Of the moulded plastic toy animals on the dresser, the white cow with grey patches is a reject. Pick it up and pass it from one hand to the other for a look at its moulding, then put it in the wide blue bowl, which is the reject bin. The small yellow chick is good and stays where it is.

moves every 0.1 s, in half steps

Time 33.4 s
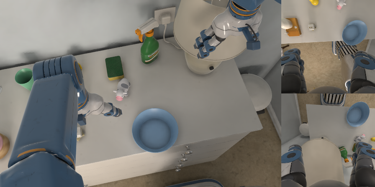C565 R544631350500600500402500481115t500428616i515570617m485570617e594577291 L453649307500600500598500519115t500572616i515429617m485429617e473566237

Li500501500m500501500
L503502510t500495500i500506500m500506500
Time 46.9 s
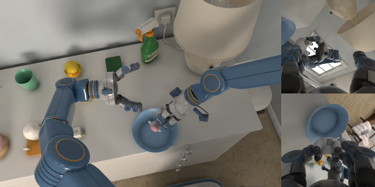C565 R506688322445583489456460420051t500463616i515536617m485536618e590593306 L481677342600502505498436577112t500568616i515434618m485433617e444636275

R476506481510492463500e390458452
R477506482508492464500e398472453
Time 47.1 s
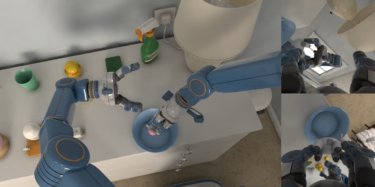C565 R503689321458590491453470417051t500463616i515536617m485536618e578588300 L481677342600502505498436577112t500568616i515434618m485433617e444636275

R480510483508494464500e408486456
R482512486508494467500e416496460
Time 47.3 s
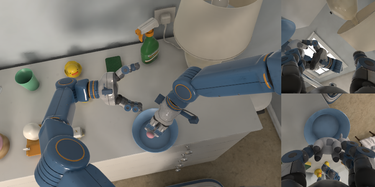C565 R501690319471595493452479415051t500463616i515536617m485536618e568587296 L481677342600502505498436577112t500568616i515434618m485433617e444636275

R484512489507494472500e433504470
R488512491506496481500
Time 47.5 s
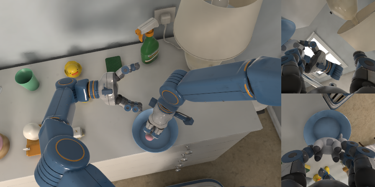C565 R499691318482598495452486414051t500463616i515536617m485536618e560587292 L481677342600502505498436577112t500568616i515434618m485433617e444636275

R496510495503498490500
hold
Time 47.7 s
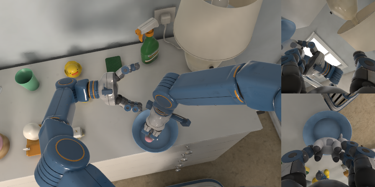C565 R498692317486599496452489413051t500463616i515536617m485536618e557588291 L481677342600502505498436577112t500568616i515434618m485433617e444636275

hold
hold
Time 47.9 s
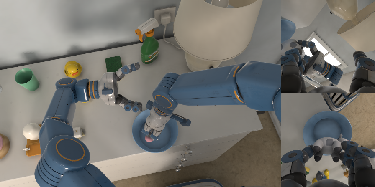C565 R498692317486599496452489413051t500463616i515536617m485536618e557588291 L481677342600502505498436577112t500568616i515434618m485433617e444636275

R499500498
hold
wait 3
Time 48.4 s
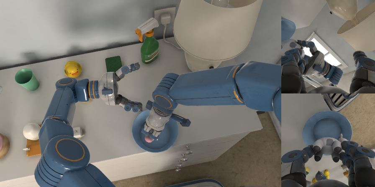C565 R498693317486599496452489413051t500463616i515536617m485536618e557588291 L481677342600502505498436577112t500568616i515434618m485433617e444636275

R500510500
R498524501
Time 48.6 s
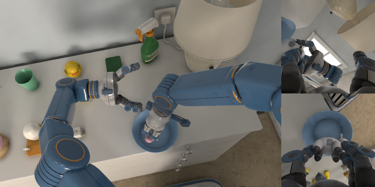C565 R498694317486599496452489413051t500463616i515536617m485536618e557589292 L481677342600502505498436577112t500568616i515434618m485433617e444636275

R498538504
R498546504
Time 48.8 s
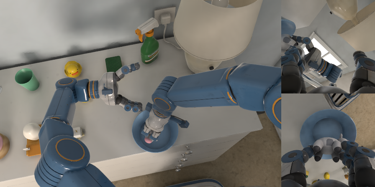C565 R498699318486599495452489413051t500463616i515536617m485536618e555591293 L481677342600502505498436577112t500568616i515434618m485433617e444636275

R501546502
R501540502
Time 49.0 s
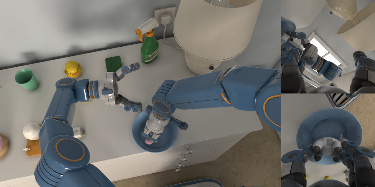C565 R498704318486599495452489413051t500463616i515536617m485536618e554594295 L481677342600502505498436577112t500568616i515434618m485433617e444636275

R500532500
R500524497
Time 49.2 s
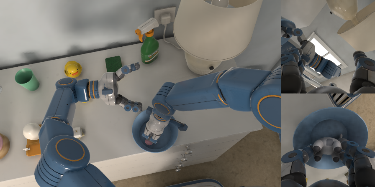C565 R498708318486599495452489413051t500463616i515536617m485536618e552597296 L481677342600502505498436577112t500568616i515434618m485433617e444636275

R499516498
R500508500
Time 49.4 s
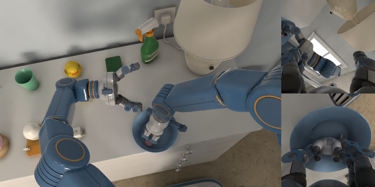C565 R497709318486599496452489413051t500463616i515536617m484536618e552598296 L481677342600502505498436577112t500568616i515434618m485433617e444636275

hold
R502502499
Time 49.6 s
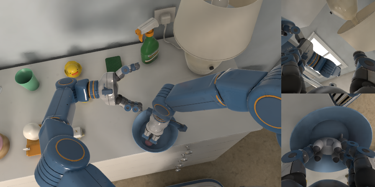C565 R498709318486599496452489413051t500463616i515536617m484536618e552598296 L481677342600502505498436577112t500568616i515434618m485433617e444636275

hold
hold
Ri500499500m501498499
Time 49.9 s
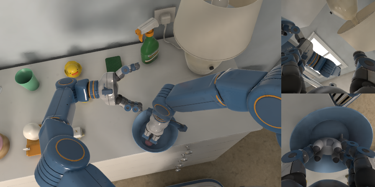C565 R498710318486599496452489413051t500463616i515536617m484536618e552599296 L481677342600502505498436577112t500568616i515434618m485433617e444636275

Rt500501500m500499500
Rt500499500i500501500m500501500
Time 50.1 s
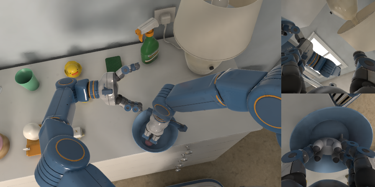C565 R498710318486599496452489413051t500463616i515536617m485536617e552599296 L481677342600502505498436577112t500568616i515434618m485433617e444636275

Rt500498500i500502500m500502500
Rt500498500i500503500m500503500
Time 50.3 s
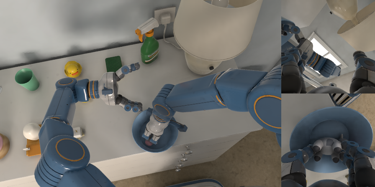C565 R498710318486599496452489413052t500462616i515537617m484537617e552599296 L481677342600502505498436577112t500568616i515434618m485433617e444636275

Rt500497500i500503500m500503500
Rt500495500i500504500m500504500
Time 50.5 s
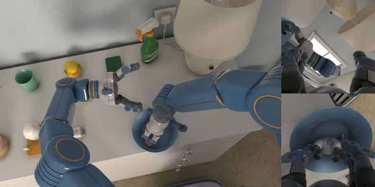C565 R498710318486599496452489413055t500461616i515538617m484538617e552599296 L481677342600502505498436577112t500568616i515434618m485433617e444636275

hold
Rt500497500
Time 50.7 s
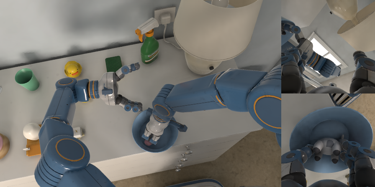C565 R498710318486599496452489413060t500458616i515540617m484540617e552599296 L481677342600502505498436577112t500568616i515434618m485433617e444636275

hold
R500498500
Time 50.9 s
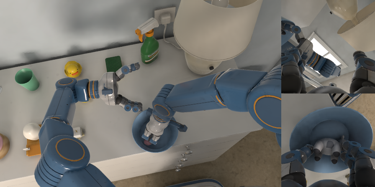C565 R498710318486599496452489413061t500457616i515541617m484541617e552599296 L481677342600502505498436577112t500568616i515434618m485433617e444636275

R502492499
R502482499t500497500i500503500m500503500
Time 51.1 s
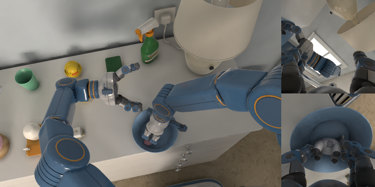C565 R498709318486599496452489413062t500457616i515541617m484541617e552598296 L481677342600502505498436577112t500568616i515434618m485433617e444636275

R503466500t500492500i500508500m500508500
R506452501t500487500i500514500m500514500
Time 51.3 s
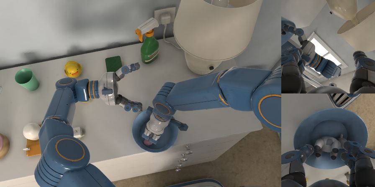C565 R498706318486599496452489413066t500455616i515543617m484543617e553596296 L481677342600502505498436577112t500568616i515434618m485433617e444636275

R508436501t500488500
R507424500
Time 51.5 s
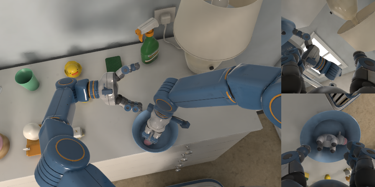C565 R499699318486599496452489413082t500447616i515551618m484551618e556592294 L481677342600502505498436577112t500568616i515434618m485433617e445636275

R506418501
R503420500
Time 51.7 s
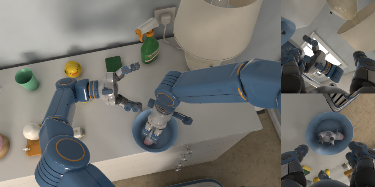C565 R500690318486599496452489413088t500444616i515554617m484555618e560587292 L481677342600502505498436577112t500568616i515434618m485433617e445636275

R500432500e517468475
R500446500e510476480
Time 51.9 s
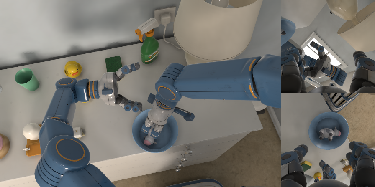C565 R500682318486599496452489413089t500443616i515555617m484555618e562583289 L481677342600502505498436577112t500568616i515434618m485433617e445636275

R500462500
R500478500
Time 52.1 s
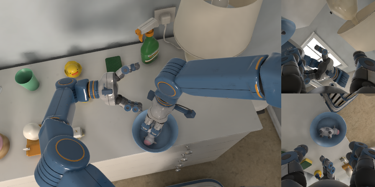C565 R500677319486599496452489413090t500443616i515555617m484555617e563581288 L481677342600502505498436577112t500568616i515434618m485433617e444636275

R500490500
hold
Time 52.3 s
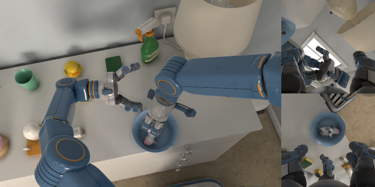C565 R500676319486599496452489413090t500443616i515555617m484555617e564581287 L481677342600502505498436577112t500568616i515434618m485433617e444636275

hold
hold
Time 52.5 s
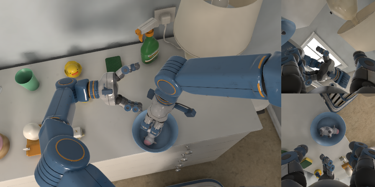C565 R500676319486599496452489413090t500443616i515555617m484555617e564581287 L481677342600502505498436577112t500568616i515434618m485433617e444636275

hold
hold
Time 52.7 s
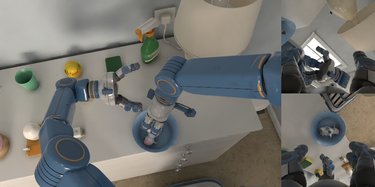C565 R500676319486599496452489413090t500443616i515555617m484555617e564581287 L481677342600502505498436577112t500568616i515434618m485433617e444636275

hold
hold
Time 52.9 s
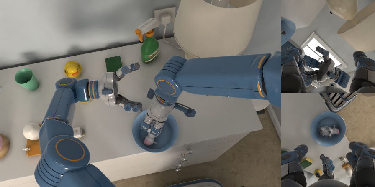C565 R500676319486599496452489413090t500443616i515555617m484555617e564581287 L481677342600502505498436577112t500568616i515434618m485433617e444636275

hold
hold
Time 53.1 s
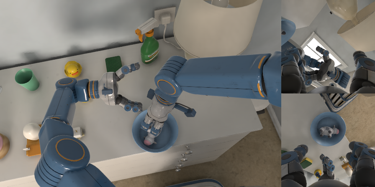C565 R500676319486599496452489413090t500443616i515555617m484555617e564581288 L481677342600502505498436577112t500568616i515434618m485433617e444636275

done
